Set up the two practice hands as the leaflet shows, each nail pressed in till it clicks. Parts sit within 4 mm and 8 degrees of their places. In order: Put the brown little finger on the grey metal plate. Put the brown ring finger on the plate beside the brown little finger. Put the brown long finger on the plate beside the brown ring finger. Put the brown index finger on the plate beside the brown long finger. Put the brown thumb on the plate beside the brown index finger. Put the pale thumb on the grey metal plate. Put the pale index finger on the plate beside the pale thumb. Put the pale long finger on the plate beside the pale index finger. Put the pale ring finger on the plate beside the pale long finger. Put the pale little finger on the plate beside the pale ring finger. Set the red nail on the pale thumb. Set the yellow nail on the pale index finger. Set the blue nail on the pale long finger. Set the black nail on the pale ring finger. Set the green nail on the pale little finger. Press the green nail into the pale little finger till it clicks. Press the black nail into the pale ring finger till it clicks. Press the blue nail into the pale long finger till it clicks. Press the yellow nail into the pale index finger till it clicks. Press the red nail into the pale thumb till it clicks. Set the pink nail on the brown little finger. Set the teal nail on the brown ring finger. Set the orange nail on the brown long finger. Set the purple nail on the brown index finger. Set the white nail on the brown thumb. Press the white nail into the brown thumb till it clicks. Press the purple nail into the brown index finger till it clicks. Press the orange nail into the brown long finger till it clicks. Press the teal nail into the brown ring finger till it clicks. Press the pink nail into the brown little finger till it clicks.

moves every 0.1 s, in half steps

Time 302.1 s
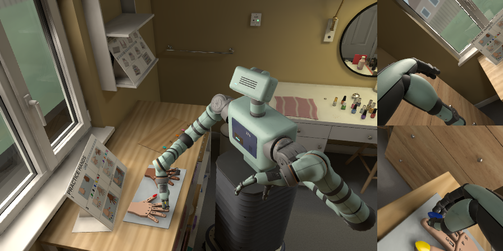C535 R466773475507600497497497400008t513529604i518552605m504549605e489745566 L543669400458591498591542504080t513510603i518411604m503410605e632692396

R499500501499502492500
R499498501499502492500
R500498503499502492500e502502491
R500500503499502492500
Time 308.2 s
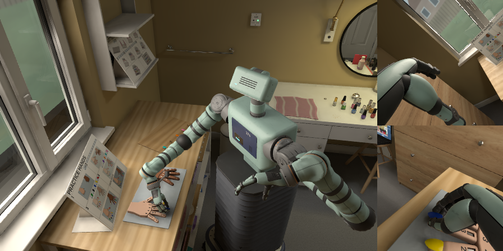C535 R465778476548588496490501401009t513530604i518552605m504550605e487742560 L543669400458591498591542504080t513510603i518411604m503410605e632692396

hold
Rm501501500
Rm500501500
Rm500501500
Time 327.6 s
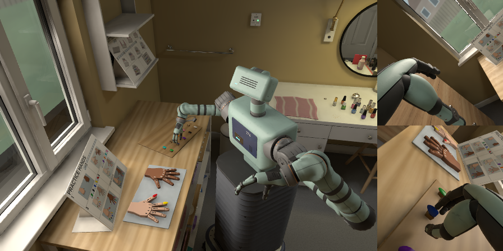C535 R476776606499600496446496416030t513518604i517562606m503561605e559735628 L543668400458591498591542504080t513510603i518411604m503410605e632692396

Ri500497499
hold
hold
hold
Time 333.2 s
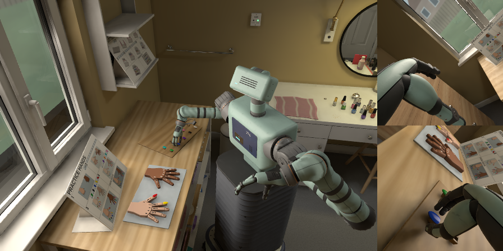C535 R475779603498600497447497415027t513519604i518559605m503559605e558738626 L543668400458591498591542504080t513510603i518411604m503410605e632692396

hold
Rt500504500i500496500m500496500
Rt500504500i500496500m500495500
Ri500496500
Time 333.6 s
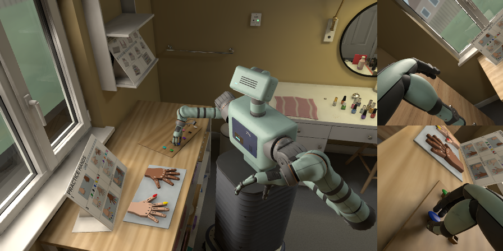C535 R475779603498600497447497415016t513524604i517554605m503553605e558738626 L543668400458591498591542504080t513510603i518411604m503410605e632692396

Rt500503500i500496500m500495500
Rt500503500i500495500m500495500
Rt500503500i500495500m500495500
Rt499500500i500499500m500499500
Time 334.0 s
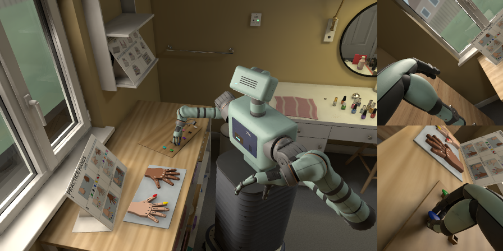C535 R475779603498600497447497415011t513526605i518550606m503549606e558738626 L543668400458591498591542504080t513510603i518411604m503410605e632692396

Rt500503499i500498499m500499499
Rt500504499
Rt500505499i500497499m500497499
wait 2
R500484500
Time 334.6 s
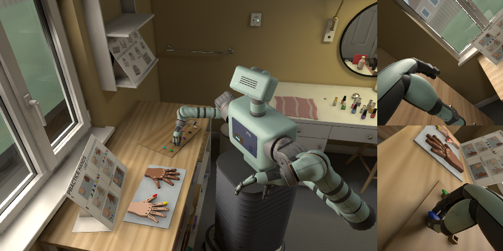C535 R475779603498600497447497415010t513527604i518550605m503550606e558738626 L543668400458591498591542504080t513510603i518411604m503410605e632692396

R501470499
R499458489500496500500
R498450472499494501500
R497460444499494501500
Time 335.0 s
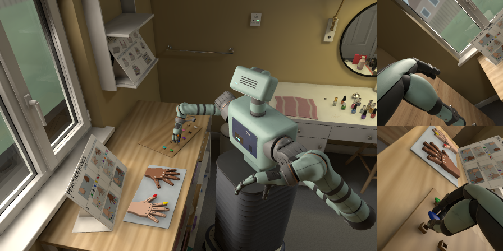C535 R475771600498600497449497414010t513526604i518550605m503549606e557734630 L543668400458591498591542504080t513510603i518411604m503410605e632692396

R493472417500492500500e470508500
R493482403500490500500e457516494
R491488399499488499500e450518490
R491490399497488500500e444522485
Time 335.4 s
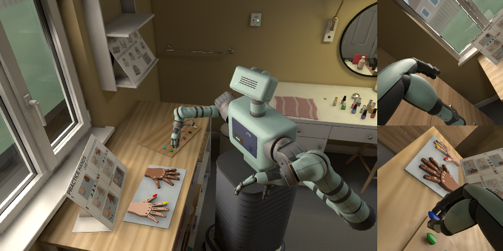C535 R473767579498600498456497410010t513526604i518550605m503549606e548736629 L543668400458591498591542504080t513510603i518411604m503410605e632692396

R494492398497490500500e441524480
R494494398500490500500e435526474
R491494399500490500500e430526467
R492496397497490500500e429528459
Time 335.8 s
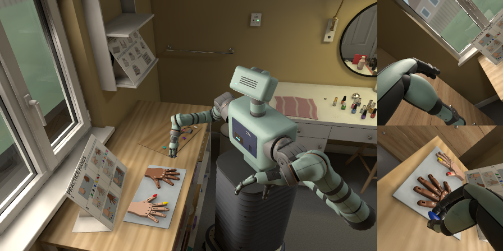C535 R472766556499600498463498407010t513526604i518550605m503549606e533742623 L543668400458591498591542504080t513510603i518411604m503410605e632692396

R492498397497488500500e430528449
R491498399497488500500e431528442
R494500398499490501500e435528435
R494502398499490501500e439526427
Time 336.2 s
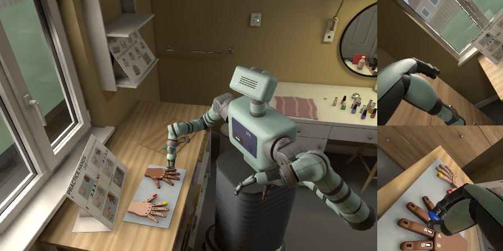C535 R470767533499600497470497405010t513526604i518550605m503549606e518748611 L543669400458591498591542504080t513510603i518411604m503410605e632692396

R492502397499490499500e445522420
R494502398499488499500e449518415
R494504398499488501500e456516413
R492508400499490501500e463512412
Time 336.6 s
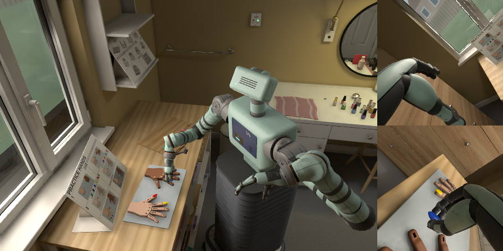C535 R468768510499600497479497402010t513526604i518550605m503549606e506752592 L543669400458591498591542504080t513510603i518411604m503410605e632692396

R494506398497490500500e468506410
R492508400497490500500e472502411
R493508406499490501500t501505499e476498415
R495506418499490501500e483494426
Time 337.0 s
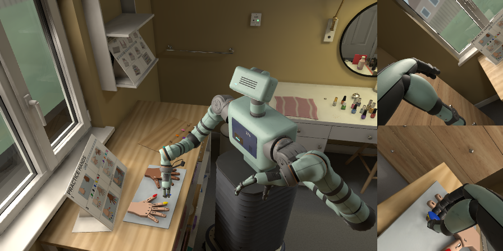C535 R466770488500600497486497401010t513526605i518550605m503549606e499752573 L543669400458591498591542504080t513510603i518411604m503410605e632692396

R496506432499492501500
R498504451
R498502466499496501500
R499500483
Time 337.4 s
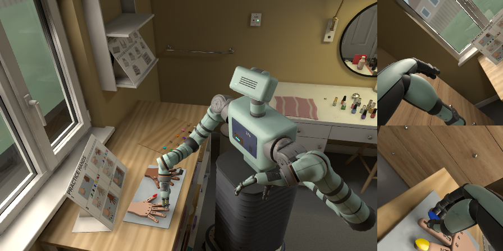C535 R465772476499600497491497400010t513526605i518550605m503549606e497750563 L543669400458591498591542504080t513510603i518411604m503410605e632692396

hold
hold
hold
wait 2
R502498504
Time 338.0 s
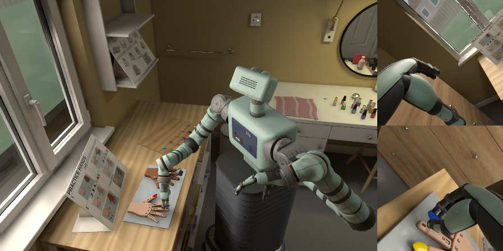C535 R465772475499600497491497400010t513526605i518550605m503549606e497750562 L543669400458591498591542504080t513510603i518411604m503410605e632692396

hold
hold
hold
R502498504500498500500
R502500504500496500500
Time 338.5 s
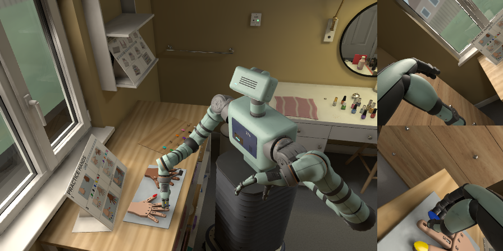C535 R466772475499600497492497400010t513526605i518550605m503549606e497750562 L543669400458591498591542504080t513510603i518411604m503410605e632692396

R502502504500494500500
R502504504500492500500
R500504506500490500500
R500502506500490500500
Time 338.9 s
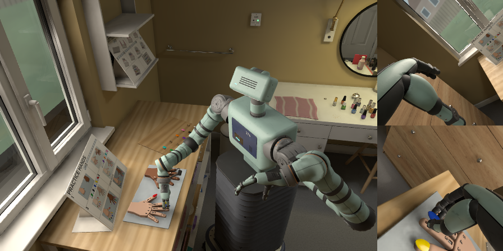C535 R466773476500600497499497400010t513526605i518550605m503549606e496750563 L543669400458591498591542504080t513510603i518411604m503410605e632692396

R500502503500492500500
R500504503501492499500
R502506504503492500500
R502508504501494501500
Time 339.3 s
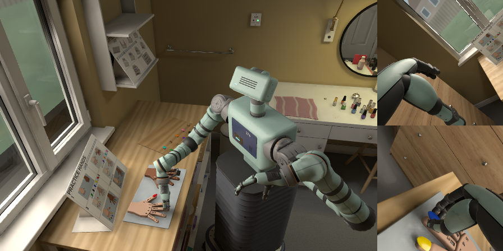C535 R466775476500600498505498400010t513526605i518550605m503549606e495749563 L543669400458591498591542504080t513510603i518411604m503410605e632692396

R502510504
R502512504
R500510503
R501506501
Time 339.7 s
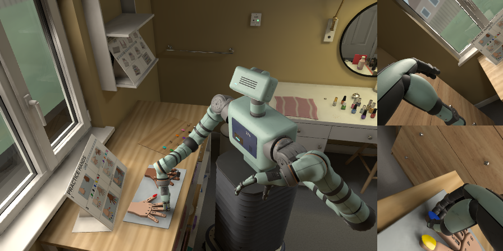C535 R466778477500600498505498400010t513526605i518550605m503549606e496750563 L543669400458591498591542504080t513510603i518411604m503410605e632692396

hold
hold
R500500503
R499502501
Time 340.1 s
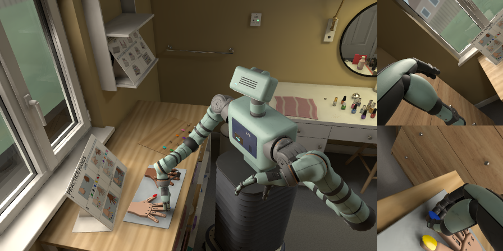C535 R466778476500600498505498400010t513526605i518550605m503549605e496750563 L543669400458591498591542504080t513510603i518411604m503410605e632692396

R500502500500502500500
R501502501500504500500
R501498501i500498499
R501498501500504500500
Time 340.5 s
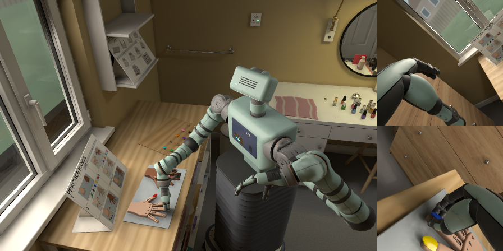C535 R466779476500600498503498400006t513529604i518547604m503548605e497750563 L543669400458591498591542504080t513510603i518411604m503410605e632692396

Ri500499500
R500498500499502501500t500502499
R500498500499504501500
R500498500499504499500
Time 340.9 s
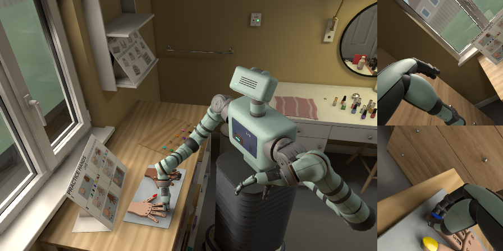C535 R466779476499600498500498400006t513529604i518546605m503548605e497750563 L543669400458591498591542504080t513510603i518411604m503410605e632692396

hold
R500498500500502500500
R500498500500504500500
R501498501500504500500
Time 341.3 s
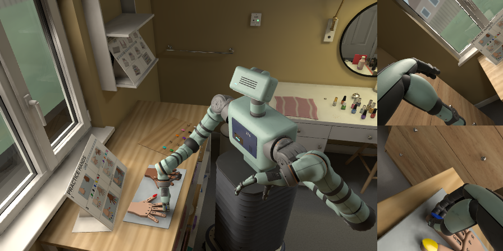C535 R466779475500600498498498400006t513529604i518546605m503548605e497750562 L543669400458591498591542504080t513510603i518411604m503410605e632692396

R501498501
R500498500500502500500
hold
hold
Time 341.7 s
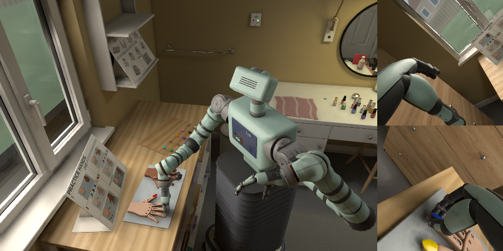C535 R466779475500600498497498400006t513529604i518546605m503548605e498751562 L543669400458591498591542504080t513510603i518411604m503410605e632692396

R500484503
R502470504
R502458515500504500500t500502500e495496506
R503452532500506500500e496498520
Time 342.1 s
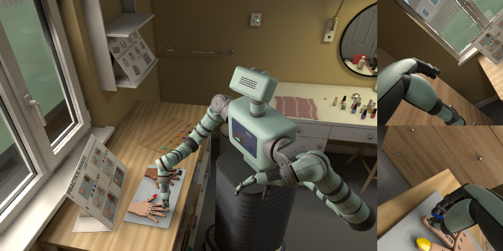C535 R466772477500600498495498400003t514531603i518546605m503547605e496750563 L543669400458591498591542504080t513510603i518411604m503410605e632692396

R506460559500508500500t499501501i500497501m500496500e501504547
R507472586500510500500t499502501e511508572
R508482600499512499500i500496500m500496500e522508584
R509490604499512499500t500504500e528504589
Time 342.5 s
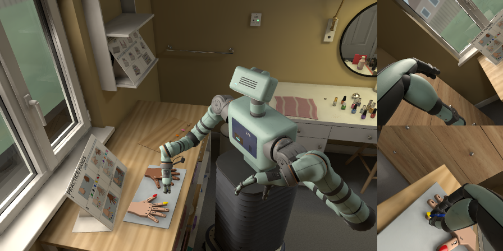C535 R467767496499600497487497401000t513532605i518544606m503543605e499751577 L543668400458591498591542504080t513510603i518411604m503410605e632692396

R511494606501512499500t500501499m501500500e532500590
R509496604501512499500t500504499i500497499e538496587
R509498604501512499500e544492587
R509500604501512499500i500496499m500499500e551488585
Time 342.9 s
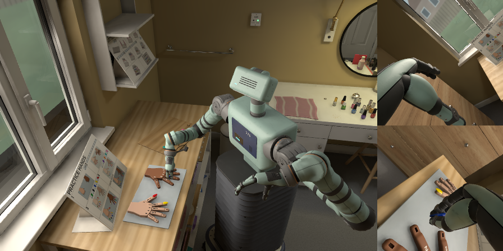C535 R469766519499600497477497403000t512533604i518543606m504544605e508751597 L543669400458591498591542504080t513510603i518411604m503410605e632692396

R509500604500512500500t501503499e556484582
R508502606500510500500e563480577
R508504606501512499500t501504499e567478570
R508504606501512499500e570476562
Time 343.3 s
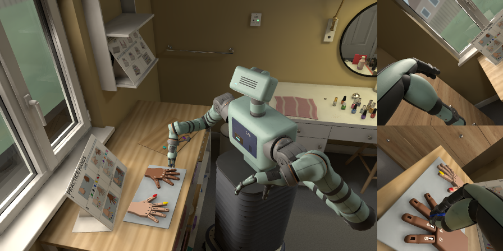C535 R471767542499600497469497405000t513533604i518543606m504543605e522747614 L543668400458591498591542504080t513510603i518411604m503410605e632692396

R509506604500512500500e576474553
R509506604500512500500e577474546
R511506606503512500500e573474538
R511508606503512500500e571474531
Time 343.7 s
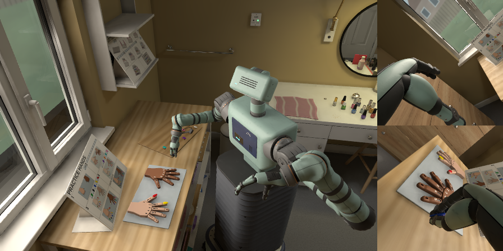C535 R473768565499600497460497408000t513534604i518543606m504543605e539741625 L543668400458591498591542504080t513510603i518411604m503410605e632692396

R509510604500512500500i499496499m500498500e568476523
R509512604500514500500e560478516
R509512601500512500500e553480512
R507512597500512500500e544482507
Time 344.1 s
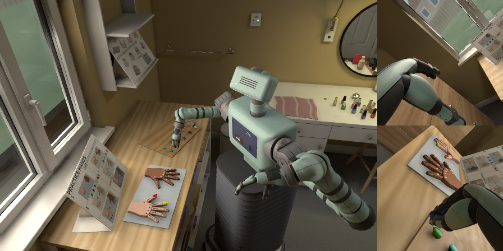C535 R475771587498600496452496412000t512533605i518542605m504542606e553736629 L543668400458591498591542504080t513510603i518411604m503410605e632692396

R507510586503512500500e534486504
R506508572503508500500
R505508552500506500500
R504504535
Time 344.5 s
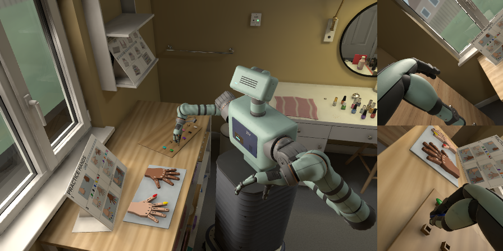C535 R476773601498600496447496415000t512533605i518542605m504542606e558734629 L543668400458591498591542504080t513510603i518411604m503410605e632692396

R503500518
R500498506503502500500
hold
Rt503505499m500500499
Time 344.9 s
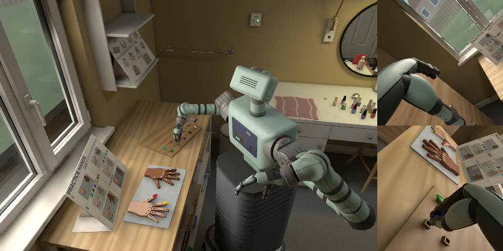C535 R476773602498600497446497416000t512533605i518542605m504542606e559733630 L543668400458591498591542504080t513510603i518411604m503410605e632692396

hold
hold
R500498500
R499498499
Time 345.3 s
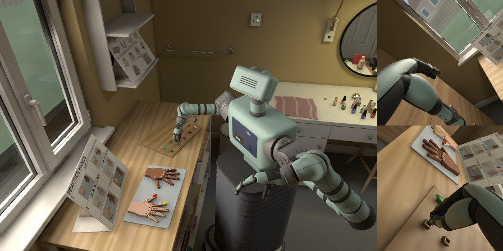C535 R476773602498600497446497416000t512533605i518542605m504542605e559733630 L543668400458591498591542504080t513510603i518411604m503410605e632692396

hold
hold
R492496506496500502500
R482496511495500503500
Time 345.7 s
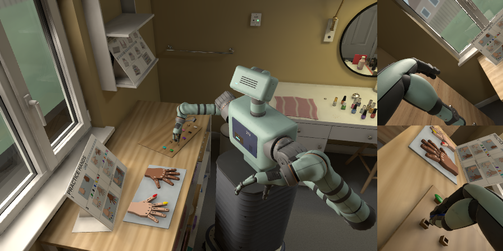C535 R474773603497600496446495416000t512533605i518542605m504542605e558733630 L543668400458591498591542504080t513510603i518411604m503410605e632692396

R470496516493500505500
R460496521490500505500
R455498524489500506500
R452500527488500508500
